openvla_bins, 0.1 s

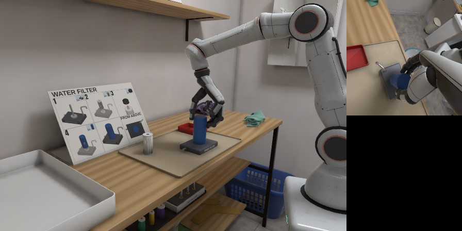R 121 19 1084, -39 89 24, 92 39 4, 56, tips 21 28 176, 34 104 178, 8 105 178, -14 57 87, -30 57 78. Base. Camera 1240, 2 -97 -25

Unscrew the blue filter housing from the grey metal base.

128 128 128 128 86 117 77 128 128 128 128 128 128 128 128 128 128 128 128 128 128 128 128 128 128
